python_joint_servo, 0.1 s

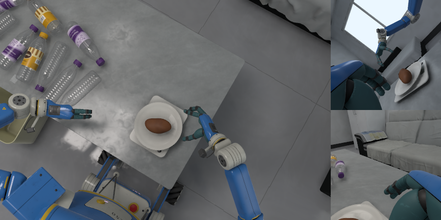R joints 40 61 -28 114 93 -57 39, 520 -89 177, -27 63 -73, 92 39 0, 89, tips 15 -6 124, 21 97 127, 4 99 125. L joints 73 125 -104 134 6 38 56, 368 280 138, 34 -41 -84, -29 81 -51, 50, tips 15 -15 125, 21 -80 126, 4 -79 125. Torso joints 194. Camera 357 -86 1356, 15 8 -99, 48 -88 0
right.servo_j([0.705, 1.066, -0.481, 1.992, 1.627, -0.992, 0.683])
right.gripper.move(0.089)
right.move_thumb(0.015, -0.006, 0.124)
right.move_index(0.021, 0.097, 0.127)
right.move_middle(0.004, 0.099, 0.125)
left.servo_j([1.283, 2.190, -1.814, 2.331, 0.102, 0.665, 0.970])
left.gripper.move(0.050)
left.move_thumb(0.015, -0.015, 0.125)
left.move_index(0.021, -0.080, 0.126)
left.move_middle(0.004, -0.079, 0.125)
torso.move(0.194)

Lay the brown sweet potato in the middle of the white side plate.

finish()
